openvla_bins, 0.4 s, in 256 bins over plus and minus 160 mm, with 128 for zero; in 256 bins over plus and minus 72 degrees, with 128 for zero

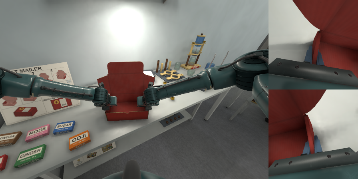R 68 95 613, -3 33 94, 100 -4 4, 9. L -153 96 615, -3 33 95, 100 -5 5, 9. Base. Camera 473, 0 -80 -60

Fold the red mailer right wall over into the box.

130 138 135 129 128 128 19 128 128 128 128 128 128 0 128 128 128
